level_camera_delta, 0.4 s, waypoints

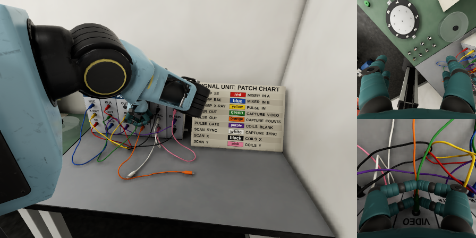R -167 426 704, 0 100 0, -100 0 9, 0, tips 19 -5 107, 19 6 107, -19 11 107, -19 -11 107. L -661 158 547, 0 100 0, 69 0 73, 112, tips 19 66 131, 19 -66 131, -19 -66 131, -19 66 131. Base. Camera 520, 1 48 88, 100 -3 0

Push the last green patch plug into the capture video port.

R500500504500500500500t500509492i500486487m500486488r500514488 L500500500 B500500500
